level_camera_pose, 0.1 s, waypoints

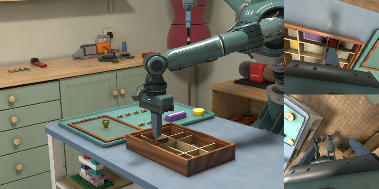R 207 173 2058, 0 100 0, 7 0 100, 110. L 31 426 1254, 1 100 -1, -60 1 80, 0. Base. Camera 495, -1 24 97, 100 3 0
R552543764500600500507500600110 L508606564501600499440501580000 B500500500

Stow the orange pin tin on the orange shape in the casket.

L508606564500600500440500580000
